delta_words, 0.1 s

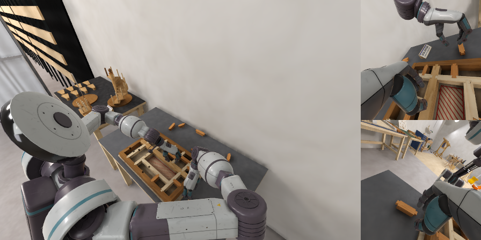R 13 964 495, 0 100 0, -63 0 -78, 33, tips 21 31 153, 34 85 155, 9 85 154. L -118 960 732, 0 100 -2, -100 0 5, 33, tips 21 -31 153, 33 -85 155, 9 -84 154. Base. Camera 1848, -4 63 78, 100 6 0

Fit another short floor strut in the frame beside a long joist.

R right 6 down 20 near 40 tipaway 0 close 1t500500500i500500500m500500500 L right 28 away 23 tipaway 1 ccw 9 open 1t500500500i500500500m500500500 B500500500
